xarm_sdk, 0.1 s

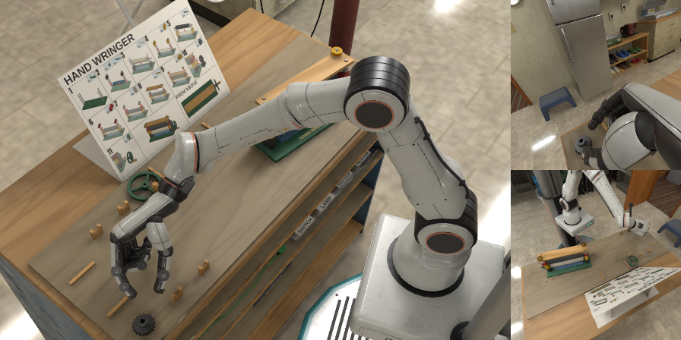R 603 292 87, -35 63 -69, 89 45 -4, 17, tips 22 39 177, 31 93 179, 1 61 105, -15 57 94, -31 55 85. Camera 212 754 1172, 20 -59 -78, -94 -33 1
arm.set_servo_cartesian([603.3, 292.1, 87.1, -176.6, -46.0, 114.6])
arm.set_gripper_position(103)
arm.move_thumb(21.6, 39.5, 176.7)
arm.move_index(30.6, 93.4, 178.5)
arm.move_middle(0.9, 61.2, 105.1)
arm.move_ring(-14.5, 57.3, 94.0)
arm.move_little(-30.7, 55.1, 84.7)

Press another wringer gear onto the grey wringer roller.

arm.set_servo_cartesian([612.1, 312.4, 81.1, -179.8, -44.9, 120.1])
arm.move_thumb(21.5, 39.1, 176.4)
arm.move_index(29.0, 93.7, 178.5)
arm.move_middle(0.6, 61.9, 105.2)
arm.move_ring(-15.5, 57.3, 94.0)
arm.move_little(-29.9, 55.0, 84.6)
